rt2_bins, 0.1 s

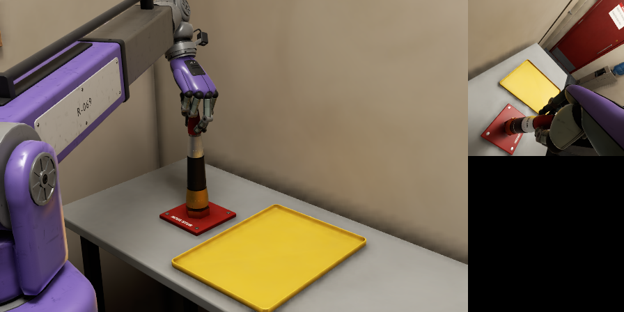R 604 387 1018, -14 13 -98, 9 -99 -14, 20, tips 15 28 122, 24 63 123, 6 64 123, -8 29 64, -17 31 56. Base. Camera -109 -681 1483, 56 73 -39, 79 -61 -1

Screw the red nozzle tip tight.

0 128 128 129 127 128 134 235 127 123 129 128 130 128 128 131 128 128 128 130 128 128 128 128 128 128
